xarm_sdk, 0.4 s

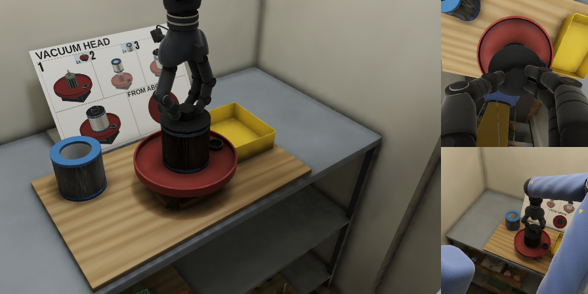R 745 -8 237, -1 0 -100, 19 -98 0, 32, tips 0 -28 175, 15 26 177, -15 27 177. Base. Camera 116 386 679, 63 -50 -59, -60 -80 5
arm.set_servo_cartesian([745.1, -8.4, 236.8, 179.8, 0.5, 10.8])
arm.set_gripper_position(178)
arm.move_thumb(0.0, -27.5, 175.5)
arm.move_index(15.2, 26.5, 177.1)
arm.move_middle(-15.2, 27.4, 177.5)
base.move(0.0, 0.0, 0.0)

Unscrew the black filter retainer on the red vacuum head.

arm.set_servo_cartesian([742.1, -9.6, 236.0, 180.3, 0.6, 59.1])
arm.set_gripper_position(97)
arm.move_thumb(0.0, 0.8, 163.6)
arm.move_index(15.2, 5.7, 169.5)
arm.move_middle(-15.2, 4.7, 169.6)
base.move(0.1, 0.1, 0.0)
